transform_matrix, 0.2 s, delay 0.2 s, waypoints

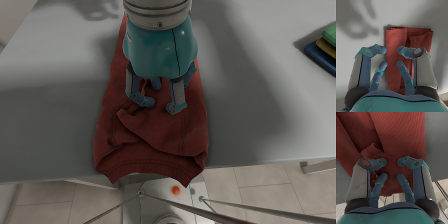R 293 -22 32, -1 -1 -100, -94 -35 1, 35, tips 0 -24 123, 24 0 123, 0 24 123, -24 0 123. L 547 54 101, 21 -24 -95, 60 -74 31, 34, tips 0 24 123, 24 0 123, 0 -24 123, -24 0 123. Base. Head -8 60. Camera 143 -9 236, 49 -7 -87, -14 -99 0
right matrix: 0.348 -0.937 -0.009 0.293 -0.937 -0.348 -0.011 -0.022 0.007 0.012 -1.000 0.032; gripper: 0.035; thumb: 0.000 -0.024 0.123; index: 0.024 0.000 0.123; middle: 0.000 0.024 0.123; ring: -0.024 0.000 0.123
left matrix: 0.773 0.600 0.207 0.547 0.635 -0.736 -0.236 0.054 0.011 0.314 -0.949 0.101; gripper: 0.034; thumb: 0.000 0.024 0.123; index: 0.024 0.000 0.123; middle: 0.000 -0.024 0.123; ring: -0.024 0.000 0.123
base: 0.000 0.000 0.000
head: -0.138 1.048

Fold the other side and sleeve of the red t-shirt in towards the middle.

right matrix: 0.359 -0.933 -0.004 0.300 -0.933 -0.359 -0.017 -0.003 0.014 0.010 -1.000 0.027
left matrix: 0.770 0.609 0.189 0.555 0.637 -0.750 -0.177 0.049 0.034 0.257 -0.966 0.095
base: 0.000 0.000 0.001
head: -0.137 1.046
